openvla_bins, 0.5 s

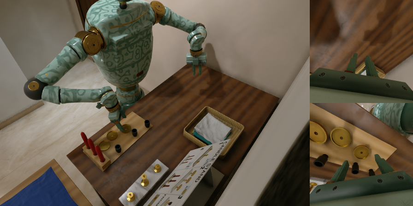R -174 106 1050, 25 67 70, 3 -72 69, 78. L 254 -183 1166, 17 77 62, 95 4 -31, 24. Base. Camera 897, -2 -69 -72

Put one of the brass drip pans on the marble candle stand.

136 141 143 128 128 128 180 128 128 128 128 128 128 56 128 128 128
